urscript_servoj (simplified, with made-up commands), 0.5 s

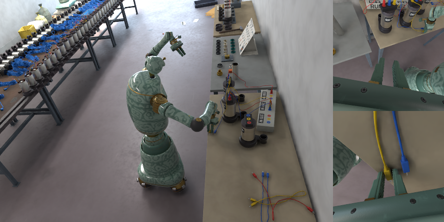R joints 84 56 -90 110 116 -116 51, 428 -304 14, -19 -18 -97, 68 -73 1, 20. L joints 86 79 -32 107 155 -110 16, 450 338 388, 37 -59 -72, -84 -54 1, 19. Torso joints 242. Base. Camera -33 -1740 1428, 9 79 -61, 96 -23 -17
right: servoj([1.4594, 0.9706, -1.5715, 1.9200, 2.0262, -2.0169, 0.8958])
right: rq_move(209)
left: servoj([1.4998, 1.3739, -0.5510, 1.8669, 2.7081, -1.9232, 0.2826])
left: rq_move(210)
set_torso([0.242])
set_base([0.000, 0.000, 0.0000])

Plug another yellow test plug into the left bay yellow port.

right: servoj([1.4562, 0.9824, -1.5671, 1.9263, 2.0192, -2.0219, 0.8579])
right: rq_move(255)
left: servoj([1.5002, 1.3739, -0.5509, 1.8677, 2.7083, -1.9233, 0.2836])
set_base([0.000, 0.000, -0.0002])
